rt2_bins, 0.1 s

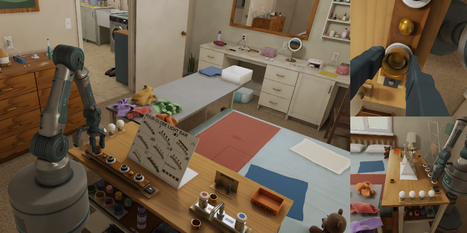R 349 112 882, 0 0 -100, -100 0 0, 41. Base. Camera -485 -1060 1863, 72 52 -46, 62 -78 7

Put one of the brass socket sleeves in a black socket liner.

0 128 128 126 128 128 128 161 128 128 128
